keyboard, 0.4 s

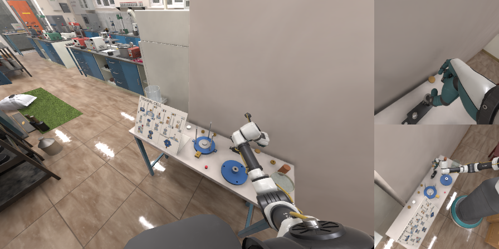R 419 601 498, 5 94 35, 100 -5 -1, 28, tips 16 18 106, 16 77 108, 6 44 74, -10 40 66, -21 39 60. Base. Head -13 42. Camera 724, 0 68 73, 100 0 0

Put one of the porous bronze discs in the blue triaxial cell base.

> d48 f39 w3 i6 e13 j2
